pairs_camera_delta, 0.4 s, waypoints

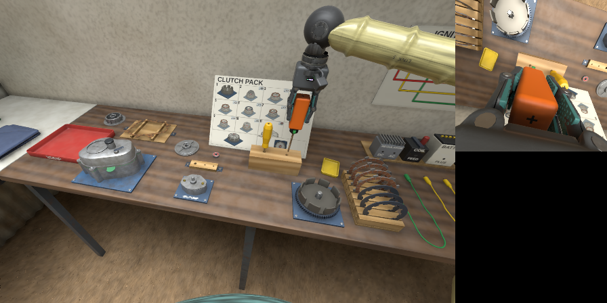R 223 -121 626, -2 75 66, -97 -18 18, 42. Base. Camera 571, 0 -76 -65

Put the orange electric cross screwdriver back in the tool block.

position x=+1 y=+6 z=+17 rotation rx=-0.5 ry=-0.1 rz=-0.7 grip=-10 | base forward=+0 left=+0 turn_left=+0.0
